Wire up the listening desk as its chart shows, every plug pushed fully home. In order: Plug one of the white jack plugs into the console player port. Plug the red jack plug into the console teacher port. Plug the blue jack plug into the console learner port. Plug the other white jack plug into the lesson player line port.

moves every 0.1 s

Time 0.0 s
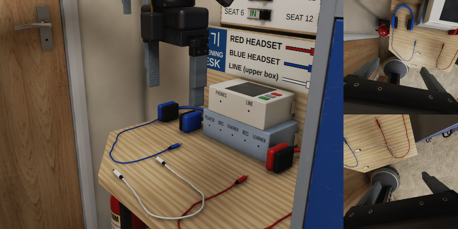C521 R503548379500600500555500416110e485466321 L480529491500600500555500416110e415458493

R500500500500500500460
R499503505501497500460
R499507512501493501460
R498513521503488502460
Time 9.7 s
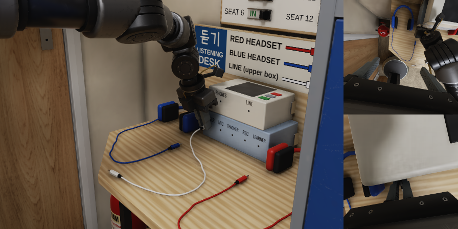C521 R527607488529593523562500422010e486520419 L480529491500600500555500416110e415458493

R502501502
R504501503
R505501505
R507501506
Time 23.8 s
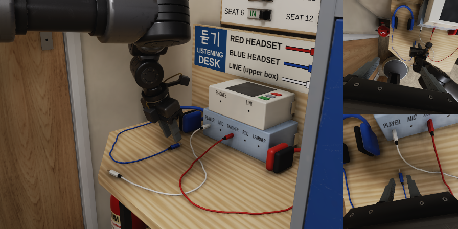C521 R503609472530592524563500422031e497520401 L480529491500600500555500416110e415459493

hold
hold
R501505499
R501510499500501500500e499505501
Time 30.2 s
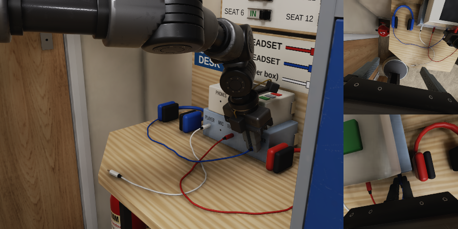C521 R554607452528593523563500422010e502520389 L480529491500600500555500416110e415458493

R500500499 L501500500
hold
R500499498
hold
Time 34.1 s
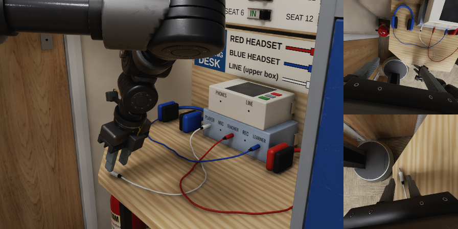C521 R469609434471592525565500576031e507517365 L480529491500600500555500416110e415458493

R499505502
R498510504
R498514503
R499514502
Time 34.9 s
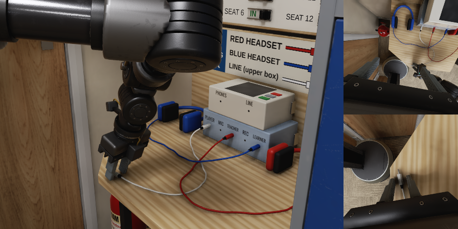C521 R468616435471592525565500576031e506522367 L480529491500600500555500416110e415458493

hold
hold
hold
R500500500
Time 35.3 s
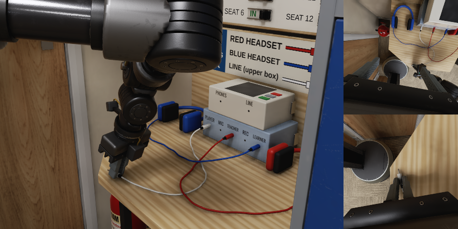C521 R468616435471592525565500576011e506522367 L480529491500600500555500416110e415458493

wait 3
R500499500
R501492500
R503482501500502500500
R505470501498509499500
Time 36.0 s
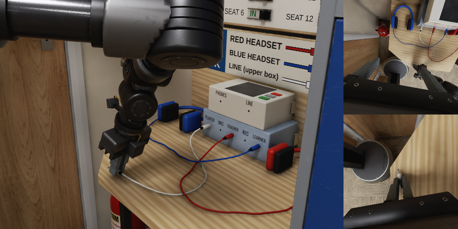C521 R469612435471592525566500575010e506519366 L480529491500600500555500416110e415458493

R507461502495518498500e502470500
R510453502493525498500e499462503
R513450503493530498500e498460503
R523454504494532498500e497461500
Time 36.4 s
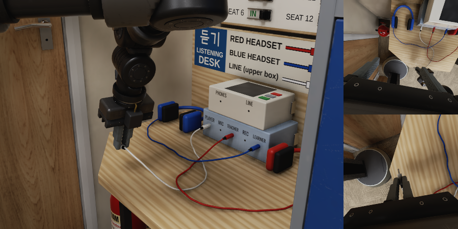C521 R473595436482595526586502550010e507506365 L480529491500600500555500416110e415458493

R534463506495532497500
R545476509496533497500
R552489510497533497500
R556496511499533497500
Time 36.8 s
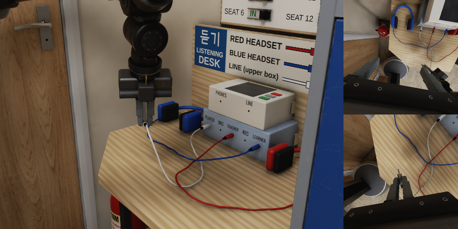C521 R487584439496597525599501513010e505497366 L480529490500600500555500416110e415458493

R558498511501533497500
R557499511502533496500e500501507
R556499510503533496500e499500511
R557498511504533496500
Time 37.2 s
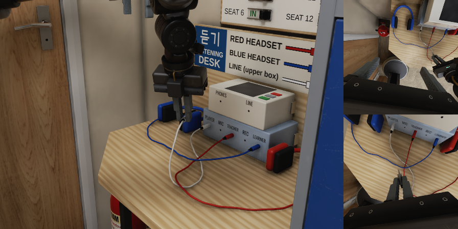C521 R512583444513596525592498462010e505497369 L480529490500600500555500416110e415458493

R557499513506533496500
R555502517507531496500
R551506520507529496500
R541507521505518497500
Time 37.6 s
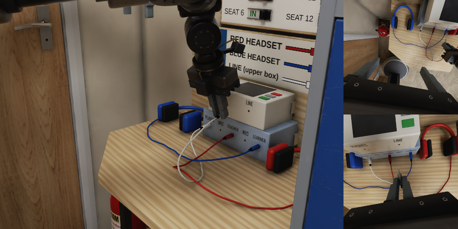C521 R534584450527593524567499426010e505501376 L480529490500600500555500416110e415458493

R530507520e496509526
R520505516501501499500e496505521
R512503510e497503514
R505501505e498500507
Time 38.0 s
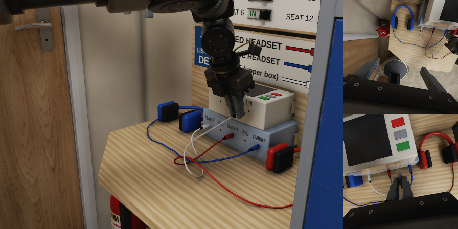C521 R543586456530593524562500422010e503504385 L480529491500600500555500416110e415458493

Re499499502
hold
hold
hold
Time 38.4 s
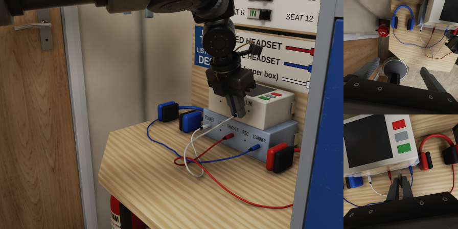C521 R544586457530592524562500422010e503504385 L480529491500600500555500416110e415458493

R501500501
R503500502
R504500504
R503500504
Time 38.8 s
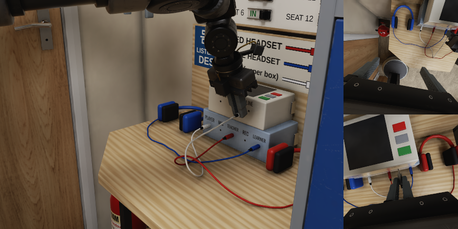C521 R545586458530592524562500422010e503504386 L480529491500600500555500416110e415458493

R504500504
R504500503
R505500503
R505500504
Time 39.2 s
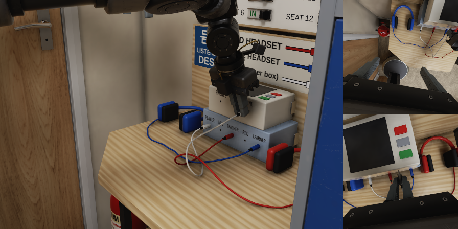C521 R546586459529593524563500422010e502504388 L479529490500600500555500416110e415458493

R506500504
R507500505
R506500505
R507500505
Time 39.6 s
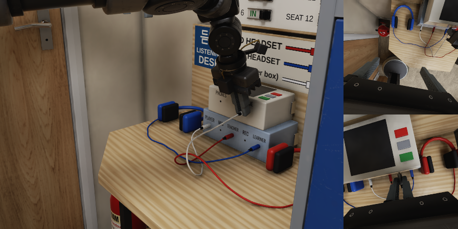C521 R547586460529593523563500422010e501505391 L479529490500600500555500416110e415458493

R509500506
R510500507
R510500507
R510500507
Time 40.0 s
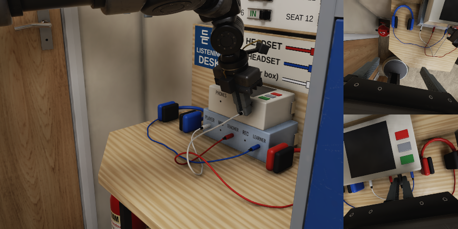C521 R548586460528593523563500422010e501505393 L479529490500600500555500416110e415458493

R501501501500500500500
R502501500501500498500
hold
hold
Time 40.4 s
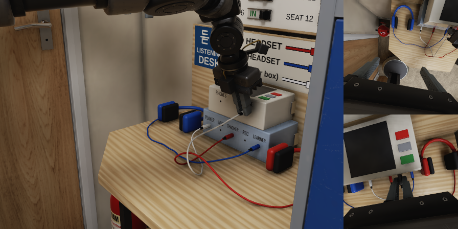C521 R548586460529593523563500422010e501505392 L480529491500600500555500416110e415458493

hold
hold
R501500500501501498500
R500500499
hold
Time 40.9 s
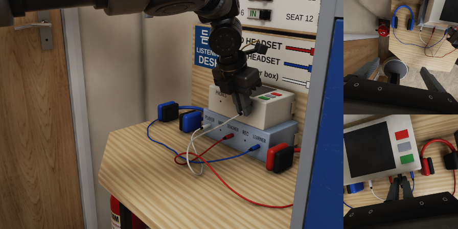C521 R548586460530592524562500422010e502505391 L480529491500600500555500416110e415458493

hold
R500499499500500500500
hold
L500500499
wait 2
R500499499500500500521
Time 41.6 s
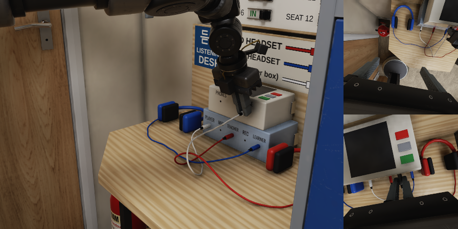C521 R548586460530592524563500422010e502505390 L480529491500600500555500416110e415458493

hold
hold
hold
hold
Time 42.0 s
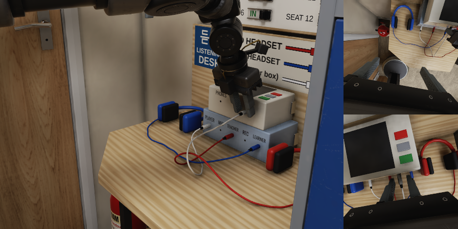C521 R548586460530592524563500422031e502505390 L480529490500600500555500416110e415458493

L500500501
R498497499
R494490496
R489481493
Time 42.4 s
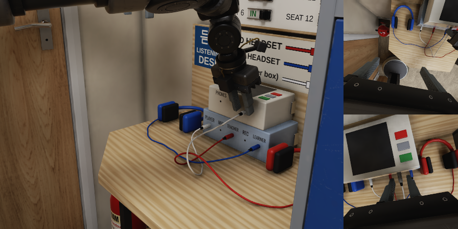C521 R547583459530592524563500422031e502504389 L480529491500600500555500416110e415458493

R484473492
R478468491500500500538
R472464492
R471466493e498473487
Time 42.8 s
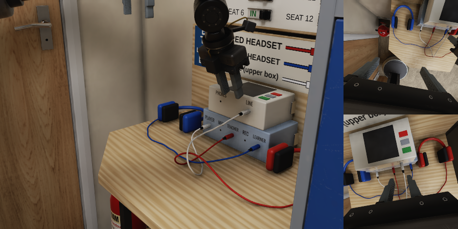C521 R539572456530592524563500422034e503496382 L480529491500600500555500416110e415458493

R472469495
R477476496
R484483498
R490491499 L500500500
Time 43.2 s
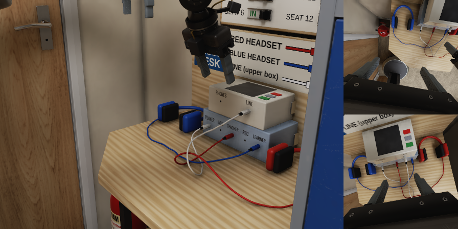C521 R530561454530592524563500422069e502488378 L480529491500600500555500416110e415458493

hold
R499499500
hold
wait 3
R499500501
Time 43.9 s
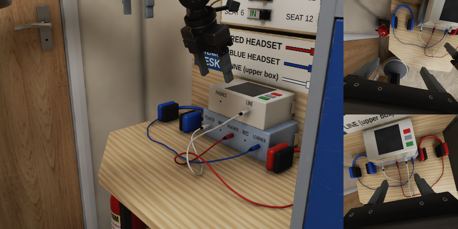C521 R529561454530592524563500422069e502488378 L480529491500600500555500416110e415458493

hold
hold
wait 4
R500499501
hold
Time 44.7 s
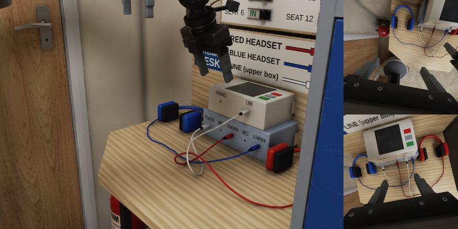C521 R529561455530592524563500422069e502488378 L480529491500600500555500416110e415458493

hold
hold
hold
hold
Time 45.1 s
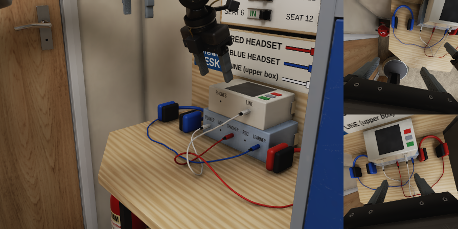C521 R529561455530592524563500422069e502488379 L480529491500600500555500416110e415458493

hold
hold
hold
hold
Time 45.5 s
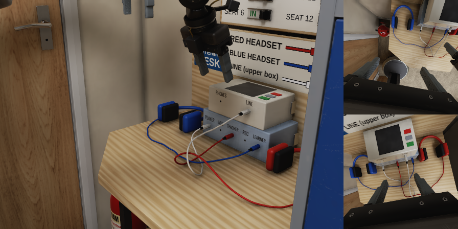C521 R529561455530592524563500422069e502488379 L480529491500600500555500416110e415458493

done
